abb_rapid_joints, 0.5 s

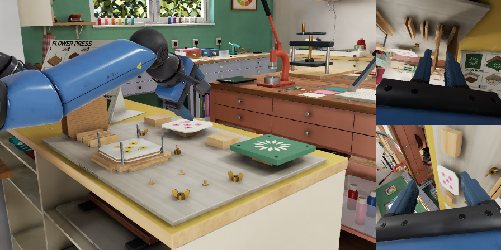R joints -10 7 98 15 -52 -99, 641 -77 994, 75 33 -57, -58 -9 -81, 80. L joints 4 -28 132 3 -58 -4, 415 227 969, 71 0 -70, 0 100 0, 27. Torso joints 762. Base. Camera 78 -758 1163, 60 76 -25, 78 -63 -2
T_ROB_R: MoveAbsJ [-9.5,7.2,98.3,14.6,-52.0,-98.6], vmax, fine, tool0;
T_ROB_R: g_MoveTo 79.5;
T_ROB_L: MoveAbsJ [3.7,-28.5,131.6,3.2,-57.9,-4.3], vmax, fine, tool0;
T_ROB_L: g_MoveTo 26.9;
Set_torso [762.4];
Set_base [0.0,0.0,0.0];

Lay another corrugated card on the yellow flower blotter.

T_ROB_R: MoveAbsJ [-9.5,7.2,98.4,14.6,-52.1,-98.6], vmax, fine, tool0;
T_ROB_L: MoveAbsJ [3.1,-23.4,123.1,2.5,-54.8,-3.1], vmax, fine, tool0;
Set_base [0.0,0.1,0.0];
